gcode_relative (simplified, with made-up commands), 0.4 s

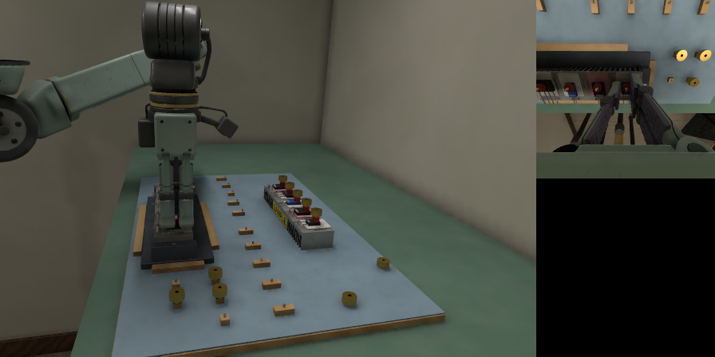R 421 -301 77, -1 0 -100, -37 -93 0, 14. Base. Camera 214 -783 292, 58 76 -29, 80 -60 5

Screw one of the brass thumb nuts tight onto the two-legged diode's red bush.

G91 G1 X0.0 Y0.0 Z6.9 A0.0 B0.0 C0.0 S18.7
